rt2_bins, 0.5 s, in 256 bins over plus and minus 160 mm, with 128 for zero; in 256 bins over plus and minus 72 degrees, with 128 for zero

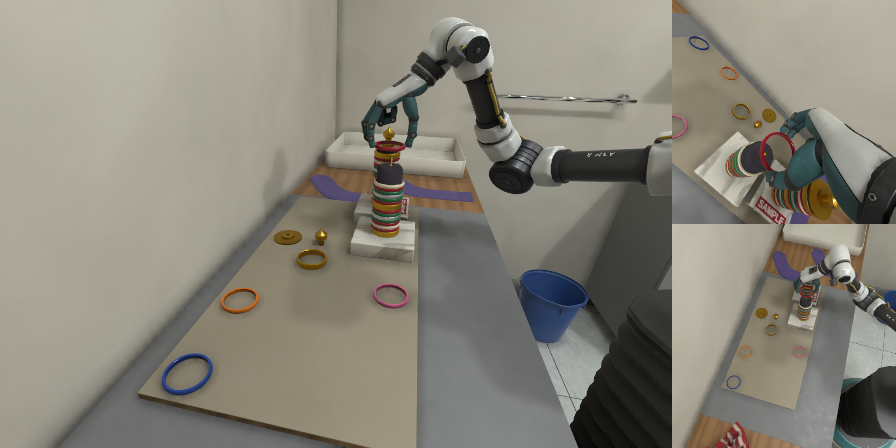R 497 -470 266, 0 -1 -100, 100 -5 0, 64, tips 16 8 124, 24 87 125, 6 87 125, -10 41 60, -22 41 54. Base. Camera 651 268 438, -5 -89 -45, -100 4 2

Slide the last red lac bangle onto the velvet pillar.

0 127 131 126 128 128 129 126 128 128 128 128 128 128 128 128 128 128 128 128 128 128 128 128 128 128
